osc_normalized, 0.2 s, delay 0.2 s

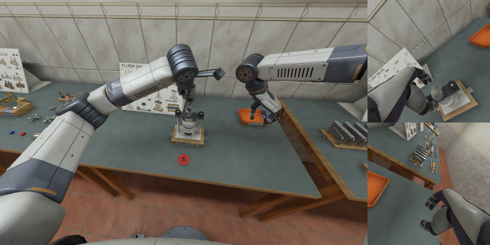R 524 -291 191, 0 0 -100, -34 -94 0, 36, tips 15 21 124, 24 73 125, 6 72 125, -10 40 66, -21 39 60. L 567 4 228, 0 0 -100, -100 7 0, 52, tips 15 -14 124, 24 -80 126, 7 -81 125, -10 -40 66, -22 -39 59. Base. Head 3 45. Camera 131 5 541, 71 4 -70, 6 -100 0

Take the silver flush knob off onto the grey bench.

[0.000, 0.000, 0.000, 0.000, 0.000, 0.000, 0.24, 0.000, 0.000, 0.000, 0.000, 0.000, 0.000, 0.000, 0.000, 0.000, 0.000, 0.000, 0.000, 0.000, 0.000, 0.000, 0.002, 0.005, -0.147, 0.000, 0.000, 0.000, 0.11, -0.001, -0.033, 0.000, 0.000, 0.032, 0.000, 0.000, 0.032, 0.000, 0.000, 0.000, 0.000, 0.000, 0.000, 0.000, 0.000, 0.000, 0.000, 0.000, 0.000]
